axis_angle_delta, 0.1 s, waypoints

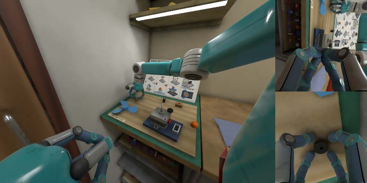R 567 -459 924, 17 -1 -99, 69 -71 13, 36, tips 0 -24 123, 25 0 123, 0 25 123, -25 0 123. L 265 -92 1077, 46 -76 -46, 74 4 67, 3, tips 0 8 122, 7 0 122, 0 -8 123, -7 0 122. Base. Head -44 24. Camera 142 -64 1230, 66 -63 -41, -69 -72 0

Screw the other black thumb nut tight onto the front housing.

right position: 0.0 0.0 0.0; rotation: 0.36 0.27 -0.89 0.3; gripper: 2.6; thumb: 0.0 0.5 0.0; index: -0.5 0.0 0.0; middle: 0.0 -0.5 0.0; ring: 0.6 0.0 0.0
left position: 0.0 0.0 0.0; rotation: 0.03 -0.45 -0.89 0.6; gripper: 0.0; thumb: 0.0 -0.2 -0.1; index: -0.4 0.0 -0.2; middle: 0.0 0.5 -0.3; ring: 0.4 0.0 -0.2
base: 0.0 0.0 0.0
head: 0.1 -0.1
